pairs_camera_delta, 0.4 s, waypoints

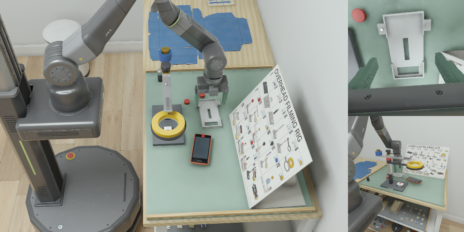R 141 -55 1648, 0 66 75, 100 -7 6, 94. Base. Camera 1285, -1 -66 -75

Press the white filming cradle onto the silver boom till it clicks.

position x=+1 y=+7 z=+6 rotation rx=+0.0 ry=+0.4 rz=+0.1 | base forward=+0 left=+0 turn_left=+0.0
